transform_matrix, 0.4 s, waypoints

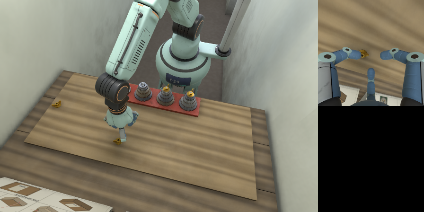R 486 -153 71, -1 0 -100, 9 100 0, 46, tips 0 -32 134, 27 15 133, -26 15 133. Base. Camera 810 50 730, -58 -12 -81, -24 97 3
matrix: -0.996 0.092 -0.007 0.486 0.092 0.996 0.003 -0.153 0.007 0.002 -1.000 0.071; gripper: 0.046; thumb: 0.000 -0.032 0.134; index: 0.027 0.015 0.133; middle: -0.026 0.015 0.133
base: 0.000 0.000 0.000

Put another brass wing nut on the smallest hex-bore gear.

matrix: -0.996 -0.087 0.006 0.513 -0.087 0.996 -0.002 -0.174 -0.006 -0.002 -1.000 0.048; thumb: 0.000 -0.031 0.133; index: 0.027 0.016 0.133; middle: -0.027 0.016 0.132
